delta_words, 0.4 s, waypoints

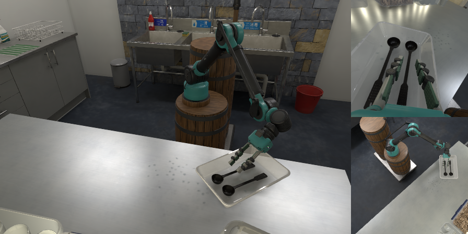R 232 714 718, -73 56 -39, -48 -1 88, 36. Camera 770, -2 55 84, 100 3 0

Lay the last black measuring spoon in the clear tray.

R right 27 up 74 away 16 ccw 1
